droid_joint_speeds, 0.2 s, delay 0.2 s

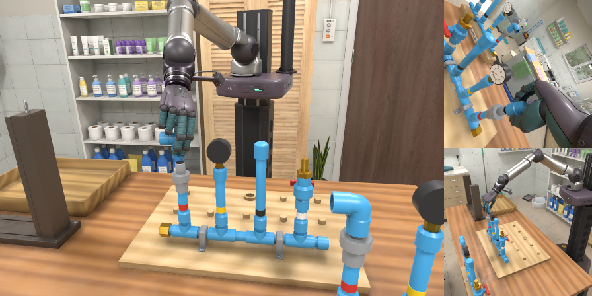R joints 22 65 50 65 -55 23 -14, 789 72 1005, 28 -14 -95, 76 63 13, 22, tips 14 27 124, 23 64 125, 7 64 126, -10 43 56, -22 42 51. Torso joints 753. Base. Camera 1358 402 1243, -87 -35 -35, -36 93 -3

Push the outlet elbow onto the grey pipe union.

[-0.02, 0.04, -0.06, 0.00, -0.02, -0.06, 0.03, 0.92, 0.000, 0.000, 0.000, 0.000, 0.000, 0.000, -0.004, -0.002, -0.006, 0.000, 0.000, 0.000, 0.000, 0.000, 0.000, 0.000, 0.000, 0.000, 0.00]
